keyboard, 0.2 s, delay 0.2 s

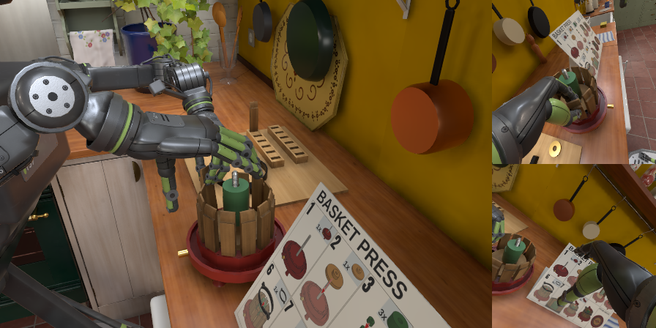R -50 280 419, 30 94 13, 88 -33 35, 96, tips 15 -12 123, 21 106 124, 4 106 125, -13 107 122, -28 104 102. L -85 422 656, -15 93 -34, -78 10 62, 7, tips 15 -35 124, 23 -56 126, 7 -57 125, -11 -43 56, -22 -42 51. Base. Camera 1502, 0 51 86, 100 1 0

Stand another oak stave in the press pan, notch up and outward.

L> d3 f2 s3 i1 j2 x7
